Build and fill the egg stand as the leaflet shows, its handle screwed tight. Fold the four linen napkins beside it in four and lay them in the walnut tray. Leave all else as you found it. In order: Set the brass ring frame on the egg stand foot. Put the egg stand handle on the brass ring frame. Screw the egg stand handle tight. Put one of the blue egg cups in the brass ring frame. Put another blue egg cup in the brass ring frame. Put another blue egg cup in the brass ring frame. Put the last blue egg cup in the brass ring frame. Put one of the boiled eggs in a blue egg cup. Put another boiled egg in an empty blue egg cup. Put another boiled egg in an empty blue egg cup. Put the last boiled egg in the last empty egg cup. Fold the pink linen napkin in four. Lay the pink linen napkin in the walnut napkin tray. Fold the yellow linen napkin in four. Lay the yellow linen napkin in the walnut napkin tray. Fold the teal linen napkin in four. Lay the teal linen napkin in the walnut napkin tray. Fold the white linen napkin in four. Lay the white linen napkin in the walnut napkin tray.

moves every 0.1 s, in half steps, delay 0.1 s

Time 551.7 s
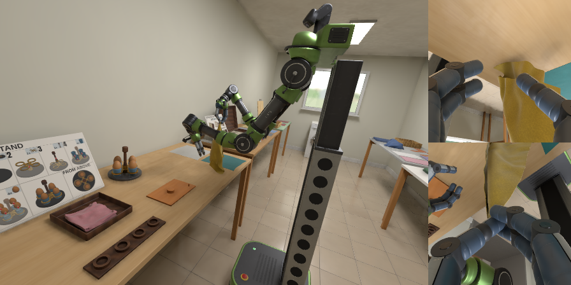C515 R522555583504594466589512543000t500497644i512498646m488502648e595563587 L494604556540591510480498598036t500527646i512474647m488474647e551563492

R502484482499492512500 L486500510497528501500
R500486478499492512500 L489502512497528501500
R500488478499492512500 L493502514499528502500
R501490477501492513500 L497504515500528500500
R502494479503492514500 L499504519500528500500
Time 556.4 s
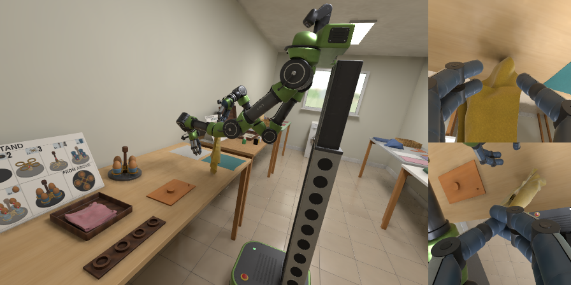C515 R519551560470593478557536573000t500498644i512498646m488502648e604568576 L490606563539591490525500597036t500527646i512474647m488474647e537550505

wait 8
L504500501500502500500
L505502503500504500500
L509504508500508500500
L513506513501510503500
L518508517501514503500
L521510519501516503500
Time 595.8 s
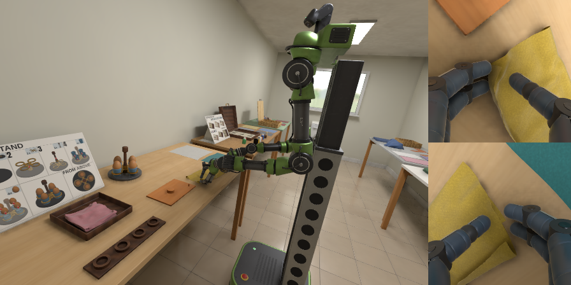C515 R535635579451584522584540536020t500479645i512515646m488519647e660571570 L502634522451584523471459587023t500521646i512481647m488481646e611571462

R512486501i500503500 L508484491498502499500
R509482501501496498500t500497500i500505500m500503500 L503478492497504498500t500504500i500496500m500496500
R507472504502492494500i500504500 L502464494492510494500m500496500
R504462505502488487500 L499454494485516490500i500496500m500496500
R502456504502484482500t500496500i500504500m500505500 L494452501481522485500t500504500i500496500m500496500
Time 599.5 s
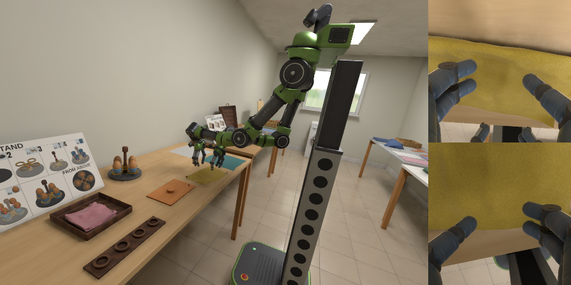C515 R520624550490599510556497583049t500466646i512532647m488533647e621573569 L494624559510599489551504586049t500534646i512468647m488467647e550560499

R531502528500482500500 L500500440
R534506528501480498500 L506502441
R534508528503478499500 L516504441
R535510523501476498500 L522504442
R533518520 L530506445498498499500
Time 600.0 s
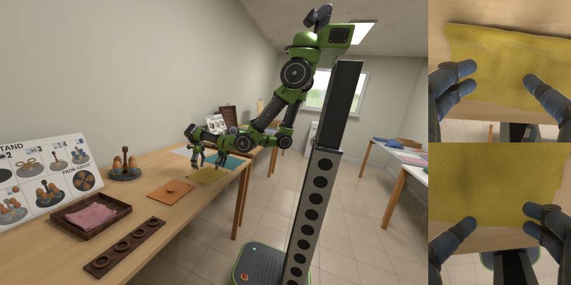C515 R527625556489599510544496590049t500466646i512532647m488533647e627574571 L493624546510599490551504586049t500534646i512468647m488467647e553564493

R529524515500492500500 L534506450
R525534510 L540510455500496500500
R520538506 L543512457
R513536502 L547514459500496500500
R510532499 L546514464
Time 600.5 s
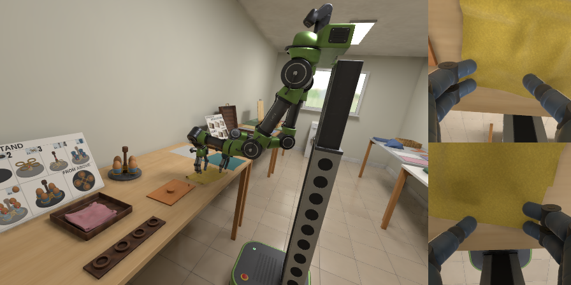C515 R532630559488599509538496592049t500466646i512532647m488533647e632574571 L500626536510599490549504587049t500534646i512468647m488467647e562569485

R507524500 L548520468
R506516499 L547524474
L543532479
R503502499 L537534484
L529532488
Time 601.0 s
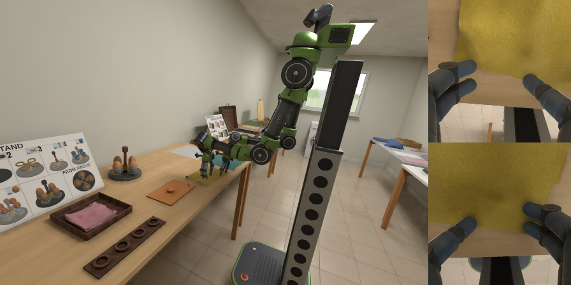C515 R533635559489599509538496592049t500466646i512532647m488533647e633574571 L509631529510599490548504588049t500534646i512468647m488467647e572572480

L519524493
R502504501 L509518497
R502508501 L506514499
R500510500 L503512499
R501510498 L503510499
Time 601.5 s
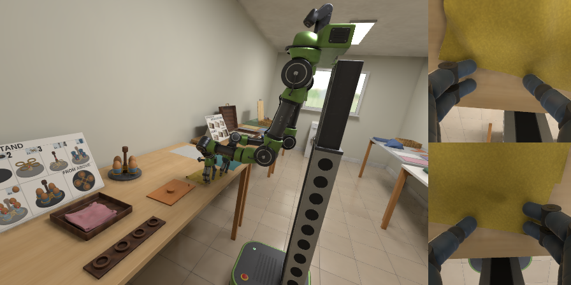C515 R534636559489599509538496592049t500466646i512532647m488533647e633574571 L513636527510599490548504588049t500534646i512468647m488467647e575573478

R501508498 L502508501
R503508499 L502506501
L502504501
R502504501t500499500 L501504498
L501504498500498500500t500501500
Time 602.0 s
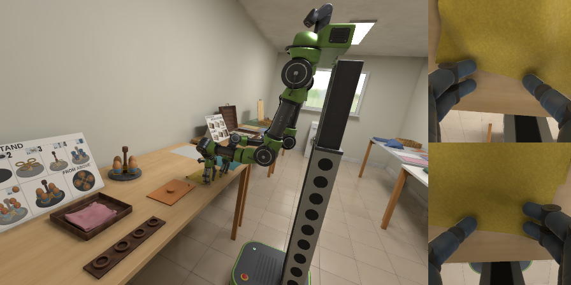C515 R533638559488599509538496592049t500467646i512532647m488533647e633574571 L513638528510599490548504587049t500533646i512468647m488467647e575572478

hold
R503504499 Lt500501500
Rt500499500
Li500499500
hold
R502504501t500498500 Lt500502500
R502504501501498498500m500501499 L500504500
R499504504 L499502502
R497502505500496500500 L498502503500498500500t500502501
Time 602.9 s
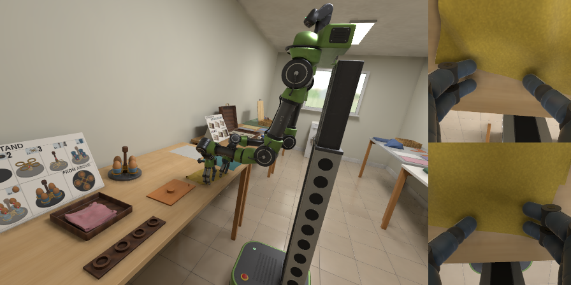C515 R533638559488599509538496593049t500466645i512532647m488533647e632574571 L513638528511599491548503588049t500534645i512467647m488467647e575572478

R494502508 L497502505500496500500
R492502509500496500500t500499501 L497502505i500499500
R491502510501496498500m500500501 L496502507499494502500
R491502510503496499500 L497502508
R491502510503496499500t500500501 L497502508497494501500
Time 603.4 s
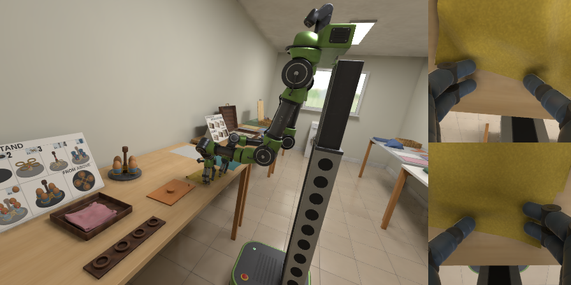C515 R532638560488599508535497594051t500465645i512532647m488534646e631574571 L513638528511599491546503589050t500534645i512467647m488467647e574572479

R492502512503496499500t500501501m500499500 L496502507
R492504512501496498500 L497502505500494500500
R492504512500496500500 L497502505
R492504512502496501500t500502500 L498502506500494500500i500501500
R493504510503496499500 L498502506
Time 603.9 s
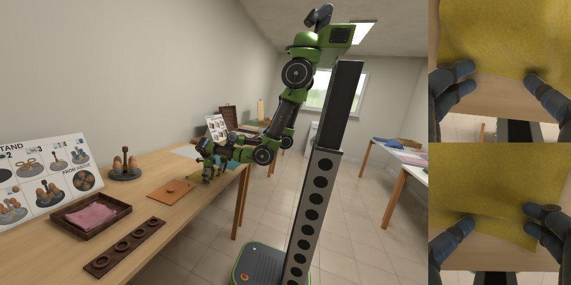C515 R530638562488599507532497595051t500465646i512532647m488533647e628574571 L511638530511599491543503590050t500534646i512466647m488467647e574572479

R494504508 L498502506497496501500
R496504507501498498500
Rt500502500 L499502502499498502500
Lt500501500
Rt500501499
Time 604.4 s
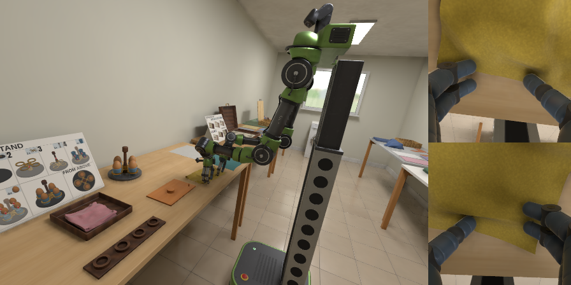C515 R528638564488599507530497595050t500466646i512532647m488533647e626573572 L511638531512599491541503591050t500534646i512467647m488467647e573572480

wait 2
R502502501t500501500
hold
R503500499503500499500 Lt500500501
R504500498506504499500
R505498496506512499500
R508498496507524497500
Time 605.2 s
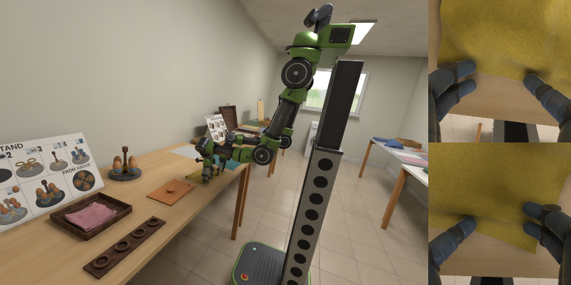C515 R528638564488599508530496595049t500466645i512532647m488533647e626573572 L511638531511599492541503591050t500534646i512467647m488467647e573572480

R511498495507534497500t500500501
R512498493506542499500
R512500493502544501500 Lt500500499
R512502493499542502500
R509504494496534502500t500499500
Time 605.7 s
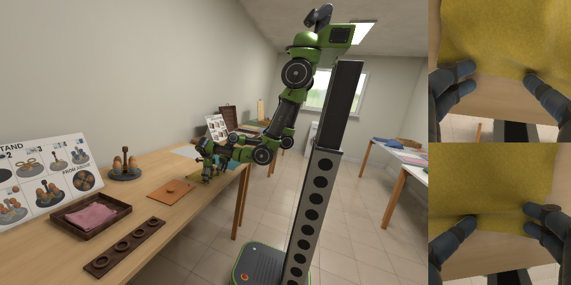C515 R530637563492599514552492585049t500467646i512532647m488533647e630574571 L511638531511599492540503591050t500534646i512467647m488467647e573572480

R507504497495522504500 L501504498500500500500
R506506499494512506500
R504506501494504506500t500498500 L502504497501500498500
R502506501
R502506501 L501506498i500499500
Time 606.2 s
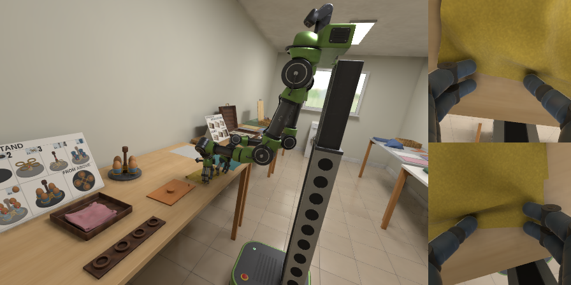C515 R531638562491599512565497576048t500467645i512532647m488533647e634574571 L511638531512599492540503591050t500534645i512467646m488467647e573572480

Lt500499501
Rt500498500
Li500499501
hold
Rt500498501 L502506497500500500500
Rm500501501
hold
R500506500 L501506498500498500500
